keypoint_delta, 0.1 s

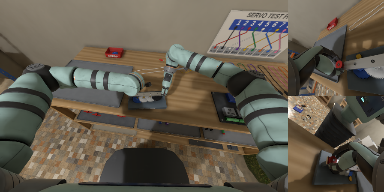R 122 449 336, 1 100 0, -42 0 -91, 21, tips 13 23 104, 20 56 105, 5 57 105. L -87 449 330, 0 100 1, 55 1 -84, 22, tips 13 -20 104, 20 -55 106, 5 -54 106. Base. Head 1 48. Camera 549, 0 83 56, 100 0 0

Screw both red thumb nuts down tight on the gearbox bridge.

R500500500493500484507500515t502517494i499490498m500492497 L501500499490501515509501486t502480494i498511496m500508495 B500500500
